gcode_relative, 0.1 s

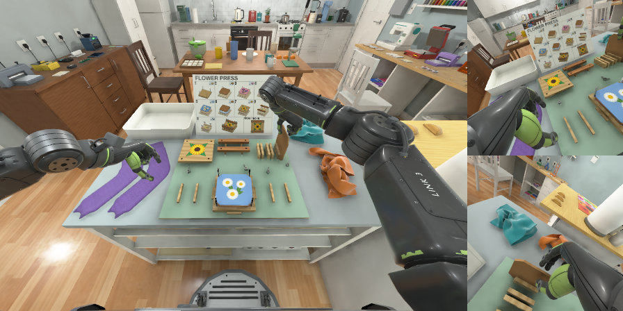R 632 -218 941, 14 3 -99, 1 -100 -3, 24, tips 15 28 124, 24 66 126, 7 66 125, -10 40 66, -21 39 60. L 417 252 961, 0 -35 -94, -100 -1 0, 36, tips 15 -12 125, 15 -81 125, 6 -43 75, -10 -40 66, -22 -39 60. Base. Head 0 46. Camera 103 2 1343, 69 0 -72, 0 -100 0

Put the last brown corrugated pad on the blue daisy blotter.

T1 G91 G1 X-0.1 Y0.5 Z-1.9 A0.0 B0.0 C0.0 S14.2
T2 G91 G1 X0.0 Y0.0 Z0.0 A0.0 B0.0 C0.0 S36.3
